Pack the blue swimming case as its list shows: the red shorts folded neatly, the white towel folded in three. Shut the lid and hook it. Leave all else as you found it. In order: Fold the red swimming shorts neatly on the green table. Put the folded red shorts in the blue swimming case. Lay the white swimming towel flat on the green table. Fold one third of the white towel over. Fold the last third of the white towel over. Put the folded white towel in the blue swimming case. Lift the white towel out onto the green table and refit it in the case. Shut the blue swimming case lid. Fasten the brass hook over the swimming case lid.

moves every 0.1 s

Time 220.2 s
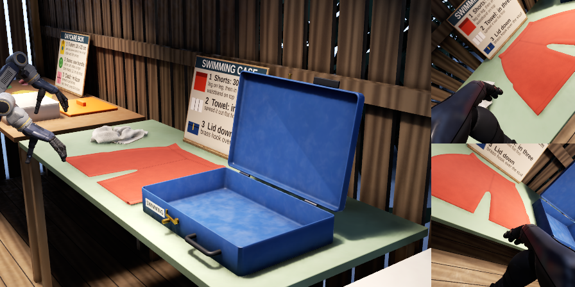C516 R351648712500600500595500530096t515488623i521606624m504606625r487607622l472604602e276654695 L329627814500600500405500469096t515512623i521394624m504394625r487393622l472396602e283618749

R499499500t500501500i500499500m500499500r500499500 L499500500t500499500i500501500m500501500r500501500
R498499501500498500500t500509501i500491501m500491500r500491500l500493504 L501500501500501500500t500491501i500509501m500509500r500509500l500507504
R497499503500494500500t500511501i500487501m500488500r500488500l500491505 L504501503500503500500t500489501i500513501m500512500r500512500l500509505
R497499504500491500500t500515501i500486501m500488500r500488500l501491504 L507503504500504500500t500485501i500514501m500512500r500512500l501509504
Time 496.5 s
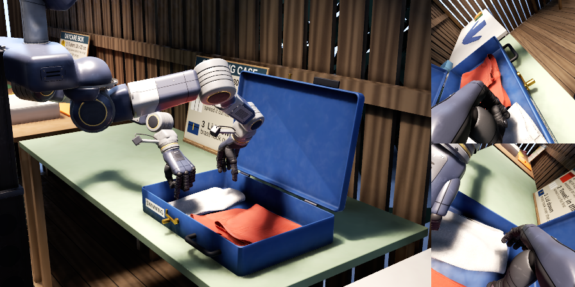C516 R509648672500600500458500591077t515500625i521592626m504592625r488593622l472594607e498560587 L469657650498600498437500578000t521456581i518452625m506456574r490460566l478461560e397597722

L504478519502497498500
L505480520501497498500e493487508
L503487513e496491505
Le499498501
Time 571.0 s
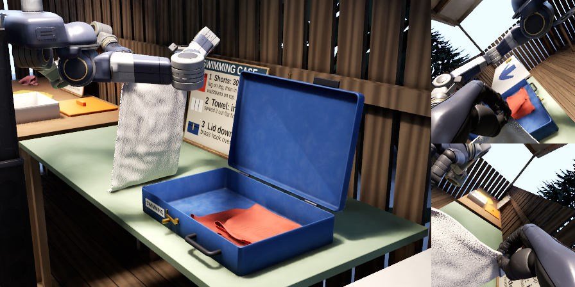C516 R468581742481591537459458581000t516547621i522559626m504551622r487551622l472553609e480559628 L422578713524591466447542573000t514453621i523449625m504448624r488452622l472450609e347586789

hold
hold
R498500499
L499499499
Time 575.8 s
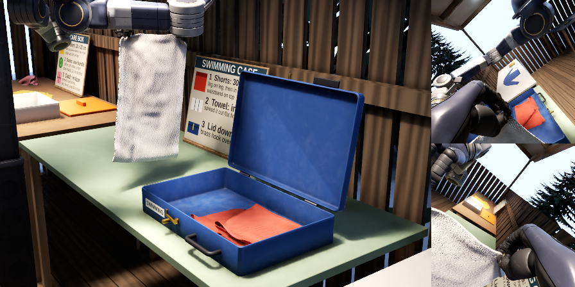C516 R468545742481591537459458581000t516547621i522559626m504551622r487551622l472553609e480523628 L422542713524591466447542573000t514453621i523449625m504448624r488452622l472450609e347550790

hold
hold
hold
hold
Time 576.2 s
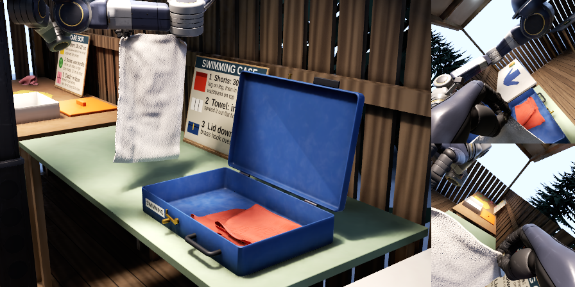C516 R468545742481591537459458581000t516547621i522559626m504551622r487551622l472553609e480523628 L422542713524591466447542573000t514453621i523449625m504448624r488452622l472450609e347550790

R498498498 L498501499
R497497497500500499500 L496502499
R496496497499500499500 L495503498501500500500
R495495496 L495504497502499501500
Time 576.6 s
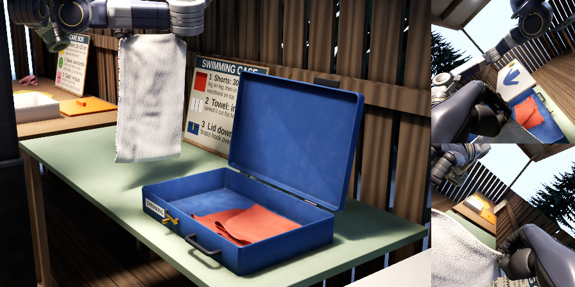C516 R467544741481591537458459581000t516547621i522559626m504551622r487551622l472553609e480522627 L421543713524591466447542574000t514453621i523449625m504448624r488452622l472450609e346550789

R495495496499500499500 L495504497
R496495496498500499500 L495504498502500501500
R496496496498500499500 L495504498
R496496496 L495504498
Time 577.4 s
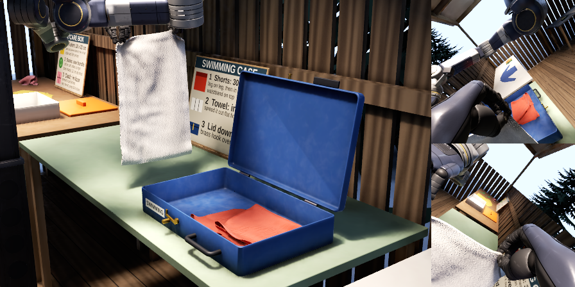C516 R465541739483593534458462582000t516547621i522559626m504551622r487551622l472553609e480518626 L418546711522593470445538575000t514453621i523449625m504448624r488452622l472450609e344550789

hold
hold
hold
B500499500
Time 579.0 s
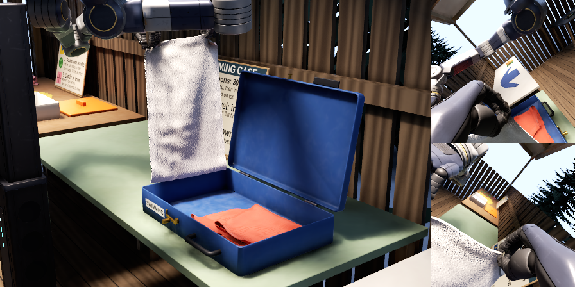C516 R495541696483593534458462582000t516547621i522559626m504551622r487551622l472553609e509518584 L448546668522593470445537575000t514453621i523449625m504448624r488452622l472450609e374550747

B500483500
hold
hold
hold
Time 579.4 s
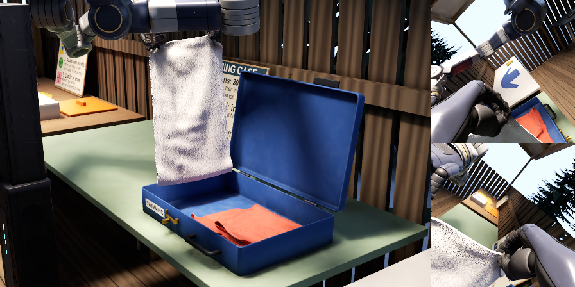C516 R497541693483593534458462582000t516547621i522559626m504551622r487551622l472553609e512518580 L451546665522593470445537575000t514453621i523449625m504448624r488452622l472450609e376551743

hold
hold
hold
hold
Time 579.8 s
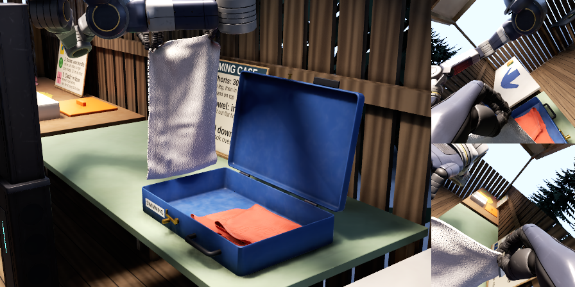C516 R497541693483593534458462582000t516547621i522559626m504551622r487551622l472553609e512518580 L450546666522593470445538575000t514453621i523449625m504448624r488452622l472450609e376550744

hold
hold
hold
hold
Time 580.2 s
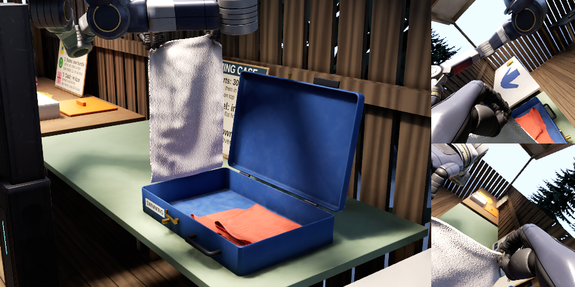C516 R497541693483593534458462582000t516547621i522559626m504551622r487551622l472553609e512518580 L450546666522593470445538575000t514453621i523449625m504448624r488452622l472450609e377550744

hold
hold
hold
hold
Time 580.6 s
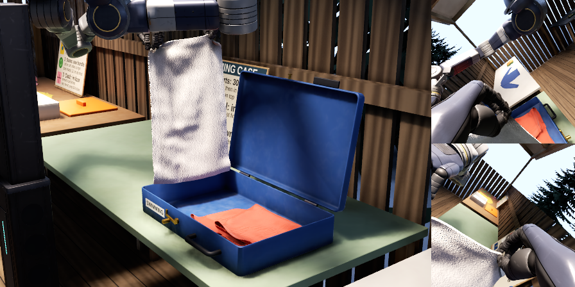C516 R497541693483593534458462582000t516547621i522559626m504551622r487551622l472553609e512518580 L450546666522593470445538575000t514453621i523449625m504448624r488452622l472450609e376550744

hold
hold
hold
hold
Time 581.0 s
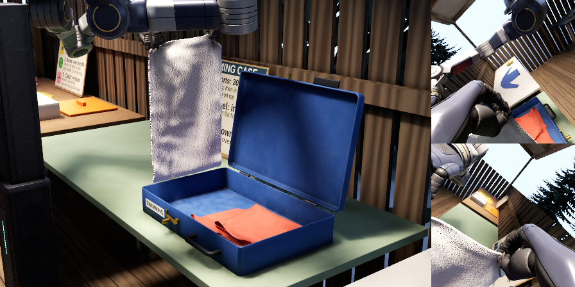C516 R497541693483593534458462582000t516547621i522559626m504551622r487551622l472553609e512518580 L450546666522593470445538575000t514453621i523449625m504448624r488452622l472450609e377550744

hold
hold
hold
hold
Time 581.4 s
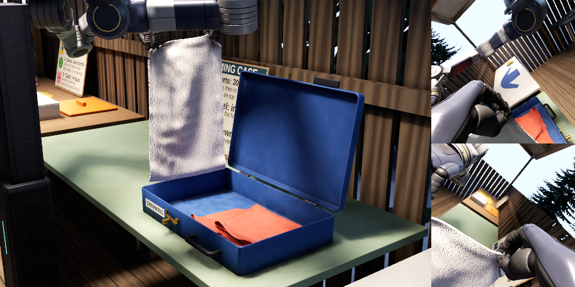C516 R497541693483593534458462582000t516547621i522559626m504551622r487551622l472553609e512518580 L450546666522593470445538575000t514453621i523449625m504448624r488452622l472450609e377550744

hold
hold
hold
hold
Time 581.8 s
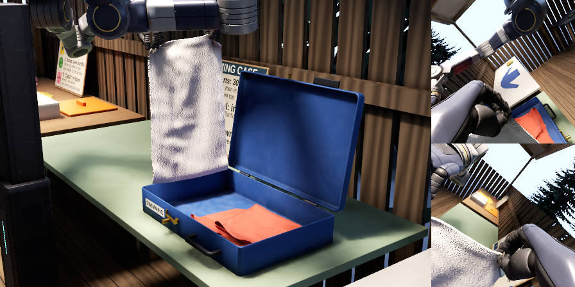C516 R497541693483593534458462582000t516547621i522559626m504551622r487551622l472553609e512518580 L450546666522593470445538575000t514453621i523449625m504448624r488452622l472450609e377550744

hold
hold
hold
hold
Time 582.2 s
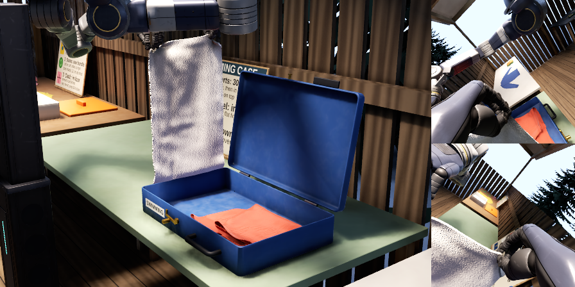C516 R497541693483593534458462582000t516547621i522559626m504551622r487551622l472553609e512518580 L450546666522593470445538575000t514453621i523449625m504448624r488452622l472450609e377550744

hold
hold
hold
hold
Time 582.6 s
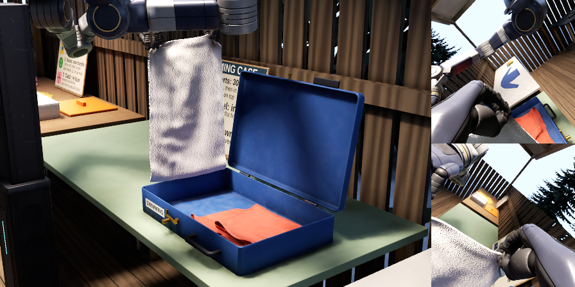C516 R497541693483593534458462582000t516547621i522559626m504551622r487551622l472553609e512518580 L450546666522593470445538575000t514453621i523449625m504448624r488452622l472450609e377550744

hold
hold
hold
hold
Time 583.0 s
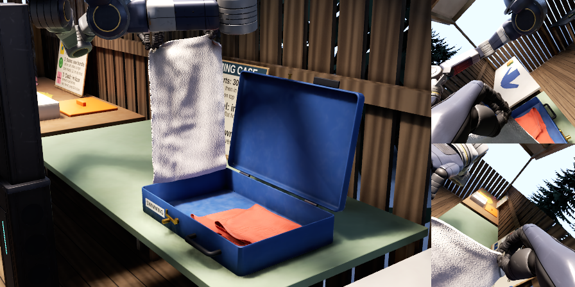C516 R497541693483593534458462582000t516547621i522559626m504551622r487551622l472553609e512518580 L450546666522593470445538575000t514453621i523449625m504448624r488452622l472450609e377550744

hold
hold
hold
hold
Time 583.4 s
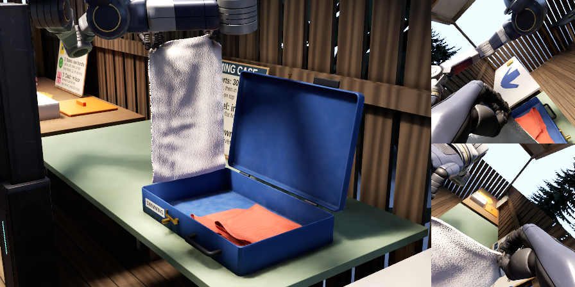C516 R497541693483593534458462582000t516547621i522559626m504551622r487551622l472553609e512518580 L450546666522593470445538575000t514453621i523449625m504448624r488452622l472450609e377550744

hold
hold
hold
hold
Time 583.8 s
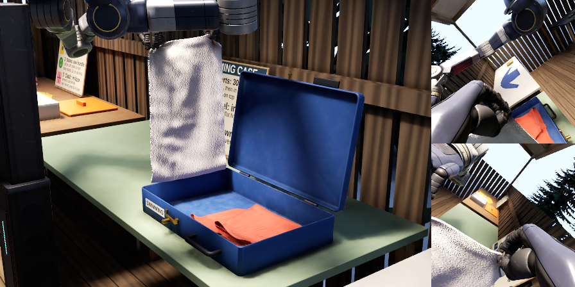C516 R497541693483593534458462582000t516547621i522559626m504551622r487551622l472553609e512518580 L450546666522593470445538575000t514453621i523449625m504448624r488452622l472450609e377550744

hold
hold
hold
hold
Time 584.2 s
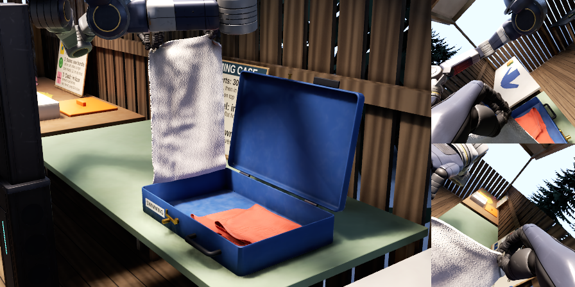C516 R497541693483593534458462582000t516547621i522559626m504551622r487551622l472553609e512518580 L450546666522593470445538575000t514453621i523449625m504448624r488452622l472450609e377550744

hold
hold
hold
hold
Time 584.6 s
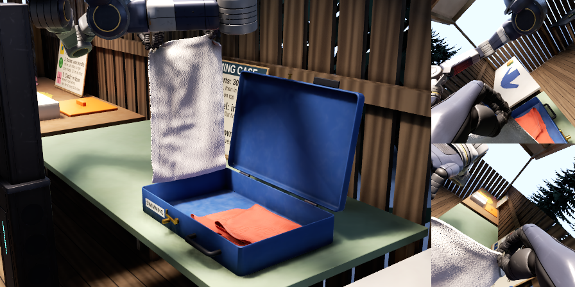C516 R497541693483593534458462582000t516547621i522559626m504551622r487551622l472553609e512518580 L450546666522593470445538575000t514453621i523449625m504448624r488452622l472450609e377550744

hold
hold
hold
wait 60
R499500499 L499500499
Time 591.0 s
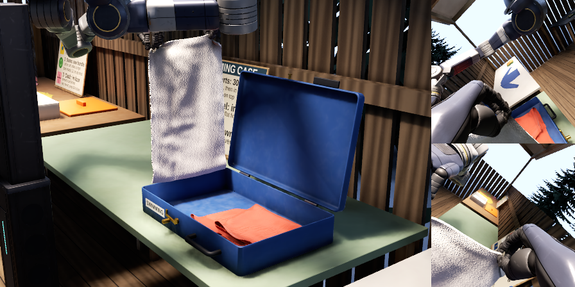C516 R497541693483593534458462582000t516547621i522559626m504551622r487551622l472553609e512518580 L450546666522593470445538575000t514453621i523449625m504448624r488452622l472450609e377550744

R499505499e500506501 L499505499e501505500
R499512499e500514501 L499513499e501513500
R499519499e500521501 L499520499e500521499
R499524499e500523501 L499524499e499525498
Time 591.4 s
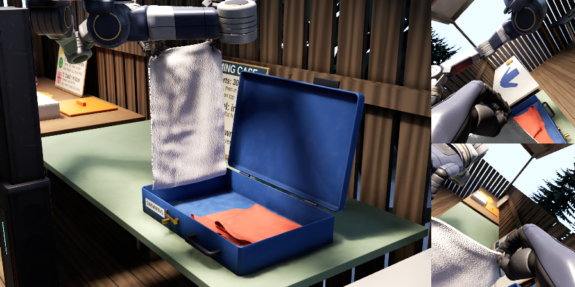C516 R497548693483593534458462582000t516547621i522559626m504551622r487551622l472553609e512523580 L450553666522593470445538575000t514453621i523449625m504448624r488452622l472450609e376556743

R499525499e500523501 L499524499e499524498
R499520499e500521501 L498520499e500520500
R498518499e500521502 L498519499e501520500
R498518499e500521502 L499519499e501520500
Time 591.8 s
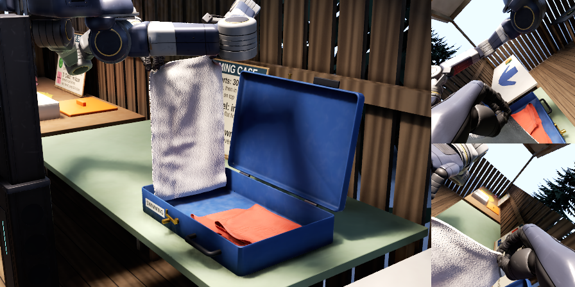C516 R497557693483593534458462582000t516547621i522559626m504551622r487551622l472553609e512533580 L450562666522593470445538575000t514453621i523449625m504448624r488452622l472450609e376566743

R499515499e500518502 L499515499e502517501
R499508499e500512502 L499508499e504509503
hold
hold
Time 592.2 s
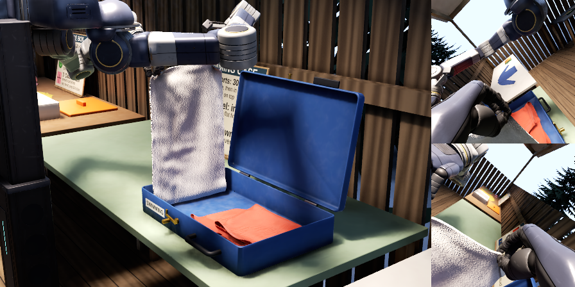C516 R497562693483593534458462582000t516547621i522559626m504551622r487551622l472553609e512538580 L450566666522593470445538575000t514453621i523449625m504448624r488452622l472450609e377570744

hold
hold
hold
hold
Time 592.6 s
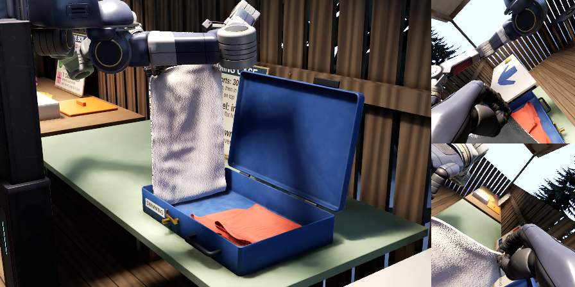C516 R497561693483593534458462582000t516547621i522559626m504551622r487551622l472553609e512538580 L450566666522593470445538575000t514453621i523449625m504448624r488452622l472450609e377570744

hold
R498501501 L499501500
R497502503 L498502501500500501500
R496502504499500500500 L497502502500500502500
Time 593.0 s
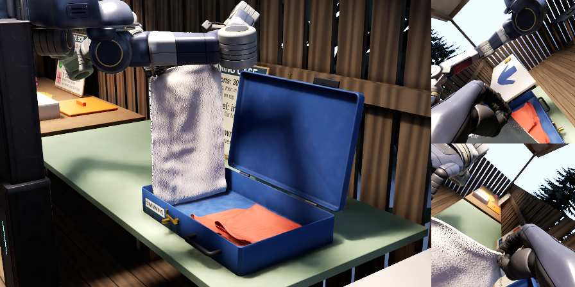C516 R496562694483593533458463582000t516547621i522559626m504551622r487551622l472553609e512538581 L450567666521593470445537575000t514453621i523449625m504448624r488452622l472450609e376571744

R496502504 L497502502
R496502504499500499500 L498503502500500501500
R496502503 L498503501500500502500
R496502503 L497502501
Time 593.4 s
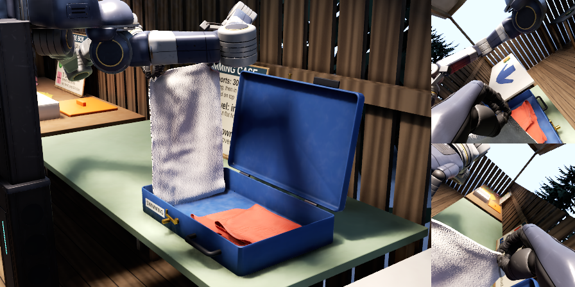C516 R495563696484593532457464583000t516547621i522559626m504551622r487551622l472553609e512537583 L449568667520593469444536575000t514453621i523449625m504448624r488452622l472450609e375571743

R496502503 L498502501500500501500
R496502503499500500500 L498503501500500502500
R496502503 L498503502
R496502503499500499500 L498502502500500501500
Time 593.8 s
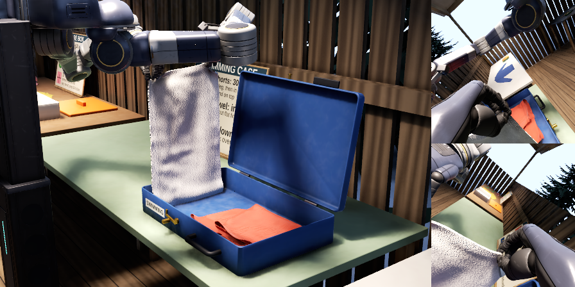C516 R494564697484594531457465583000t516547621i522559626m504551622r487551622l472553609e512537585 L449569668517594469443535575000t514453621i523449625m504448624r488452622l472450609e374572743

R497502503 L498502501500500501500
R498501502 L498501500
hold
hold
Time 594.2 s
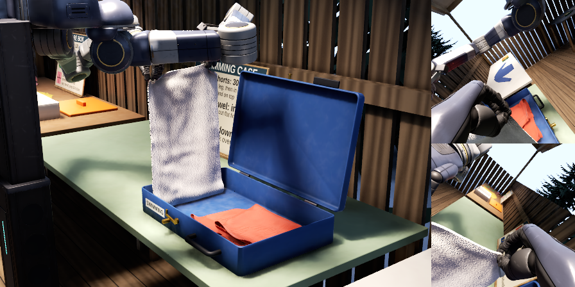C516 R493565699485594531457466584000t516547621i522559626m504551622r487551622l472553609e512536586 L448570669516594469443534575000t514453621i523449625m504448624r488452622l472450609e374572743

hold
hold
hold
R499499498
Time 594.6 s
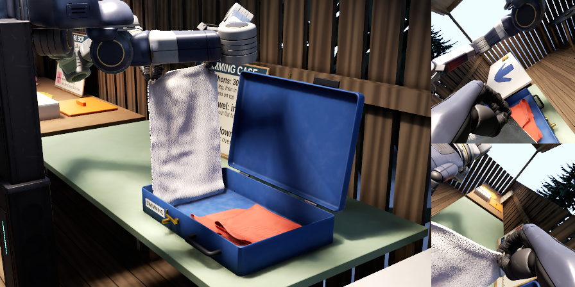C516 R493565698485594531457466584000t516547621i522559626m504551622r487551622l472553609e512536586 L448570669516594469443534575000t514453621i523449625m504448624r488452622l472450609e374572743

hold
hold
hold
R499499499
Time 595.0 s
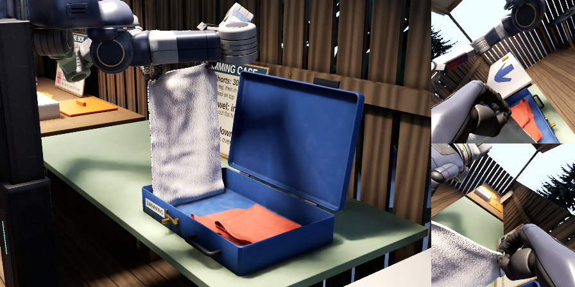C516 R493565698484594531457466583000t516547621i522559626m504551622r487551622l472553609e512536586 L448570669516594469443534575000t514453621i523449625m504448624r488452622l472450609e374572743

hold
hold
R500502497499500500500 L501502495501500501500
R502505494 L503505492
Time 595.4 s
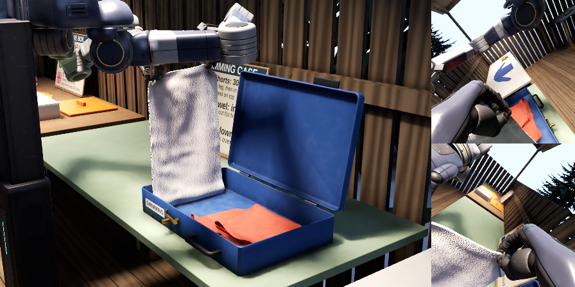C516 R494566698485594530457467584000t516547621i522559626m504551622r487551622l472553609e512536585 L449571668516594470443533575000t514453621i523449625m504448624r488452622l472450609e375572743

R504506492499500499500 L505507491502500501500
R504507492498500499500 L505508490502500501500
R504509491497500499500 L505508489502500501500
R505510490497500498500 L506509489502500501500
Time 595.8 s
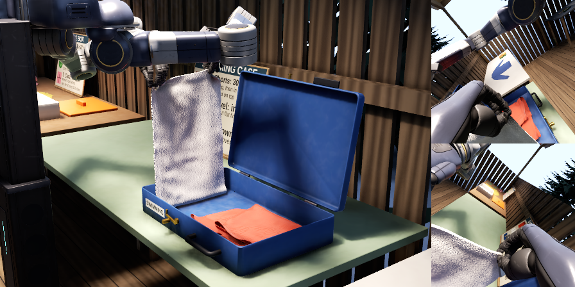C516 R496570694486595527457470585000t516547621i522559626m504551622r487551622l472553609e512537583 L452575664514595473442530576000t514453621i523449625m504448624r488452622l472450609e380571744

R505510490497500498500 L507510489503500501500
R506511489497500499500 L506512488503500502500e515493501
R507512488497500499500 L507512487503500502500
R507513488497500498500 L508512487503500502500
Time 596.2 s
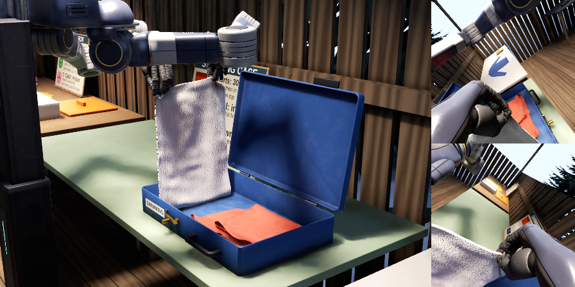C516 R500575689488597522456475586000t516547621i522559626m504551622r487551622l472553609e512538581 L455580659511597477442525577000t514453621i523449625m504448624r488452622l472450609e387568744

R507513488497500498500 L507513487503500502500
R507513487497500498500 L507514487503500501500
R506514487497500498500 L507514487502500501500
R506514487497500498500 L507514487502500502500
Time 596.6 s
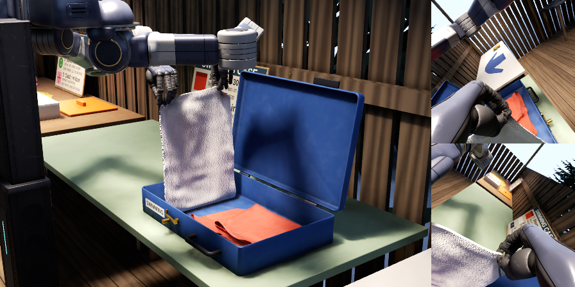C516 R503582684491598518455480587000t516547621i522559626m504551622r487551622l472553609e511539577 L459587654508598481441520578000t515453621i523449625m504448624r488452622l472450609e395568742

R507513488497500499500 L507514487503500502500
R507513488497500499500 L508513487503500502500
R507513488497500498500 L508513487502500501500
R506513488 L507513488502500501500
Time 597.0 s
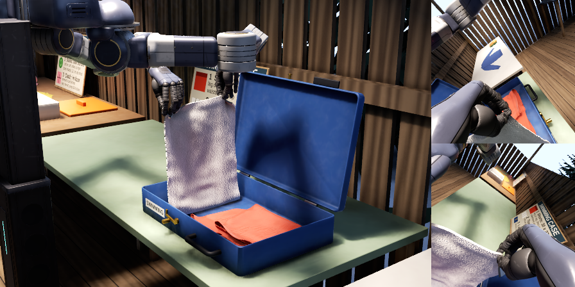C516 R507587679493599514455484588000t516547621i522559626m504551622r487551622l472553609e511540575 L463592649505599484441516579000t515453621i523449625m504448624r488452622l472450609e403568739

R506513489498500499500 L506513488502501501500e515498494
R506512489497500499500 L506512489502500501500
R505511490497500499500l500499500 L505511490502500501500
R505510491498500499500 L505511490502500501500
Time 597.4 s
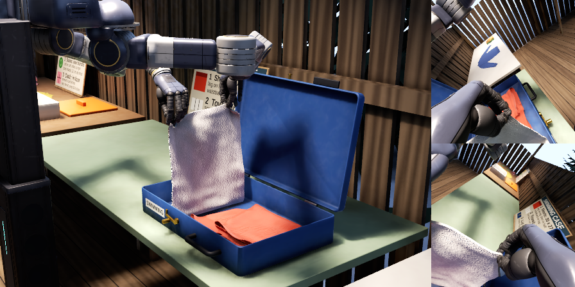C516 R510594674494599510455488588000t516547621i522559626m504551622r487551622l472553609e510542572 L466598644502599488441511580000t515453621i523449625m504448624r488452622l472450609e410568736

R504510492498500499500 L504510491502500501500
R504509492 L504509492
R503508493499500499500 L503508493501500501500
R502506494 L502507494
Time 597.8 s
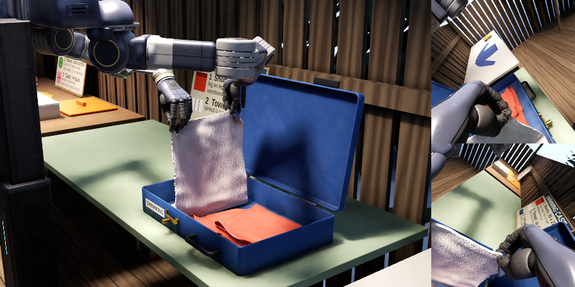C516 R513598671495600508455490589000t516547621i522559626m504551622r487551622l472552609e510543570 L468603640501599490441509580000t515453621i523449625m504448624r488452622l472450609e414569733

R500503497499500499500 L501503496
hold
hold
hold
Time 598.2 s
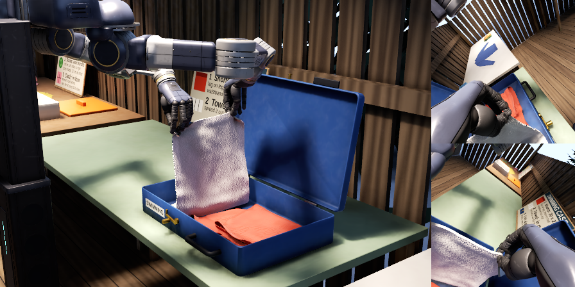C516 R513598670496600508455491589000t516547621i522559626m504551622r487551622l472552609e510543570 L469603640501599490441509580000t515453621i523449625m504448624r488452622l472450609e415569732

hold
hold
R498499501 L498500501
hold
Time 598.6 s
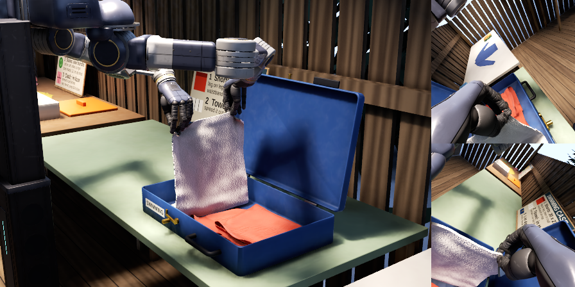C516 R513598670496600508455491589000t516547621i522559626m504551622r487551622l472552609e510543570 L469603640501599490441509580000t515453621i523449625m504448624r488452622l472450609e415569732

hold
L498499500
R499499500
hold
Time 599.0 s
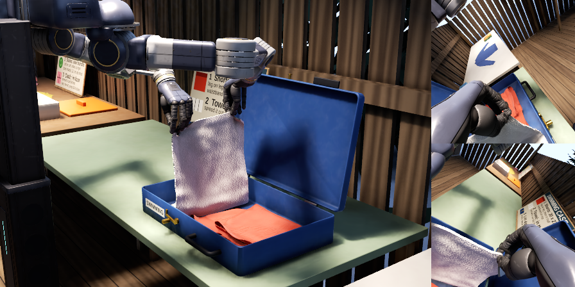C516 R513598670496600508455491589000t516547621i522559626m504551622r487551622l472552609e510543570 L469603640501599490441509580000t515453621i523449625m504448624r488452622l472450609e415569733

hold
hold
hold
hold
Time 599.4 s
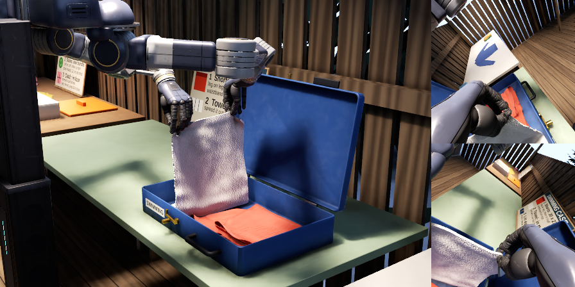C516 R513598670496600508455491589000t516547621i522559626m504551622r487551622l472552609e510543571 L469603640501599490441509580000t515453621i523449625m504448624r488452622l472450609e415569733

hold
hold
hold
hold
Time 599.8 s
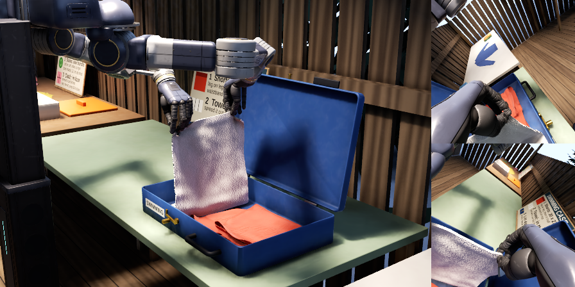C516 R513598670496600508455491589000t516547621i522559626m504551622r487551622l472552609e510543571 L469603640501599490441509580000t515453621i523449625m504448624r488452622l472450609e415569733

hold
hold
R497503501 L498503501501500500500
R496507503499500499500 L497508503
R495510505 L495510505501500501500
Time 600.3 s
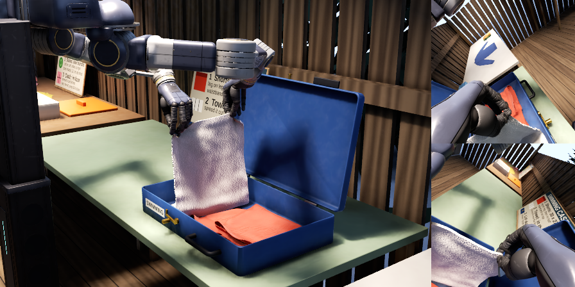C516 R512600671496600507455492589000t516547621i522559626m504551622r487551622l472552609e510544571 L468605640501600491441508580000t515453621i523449625m504448624r488452622l472450609e414570733

R494510507499500499500 L494510506501500501500
R493511508498500499500 L493511508501500501500
R492511509 L492511509501500501500
R491511510499500499500 L492512510
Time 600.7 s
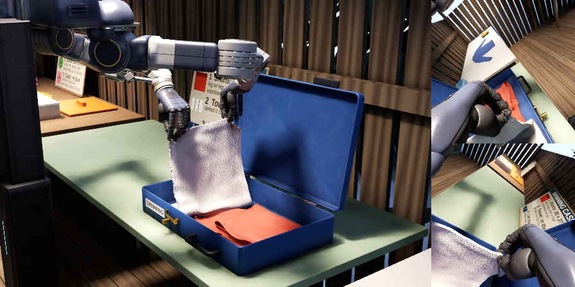C516 R510605674497600505455494589000t516547621i522559626m504551622r487551622l472552609e511545575 L466610644499600492441506580000t515453621i523449625m504448624r488452622l472450609e410572734

R491512511 L491513510502500500500e488501506
R491513511499500499500 L491513510
R491514511e501510513 L491513511501500501500
R491514512499500499500 L491514511
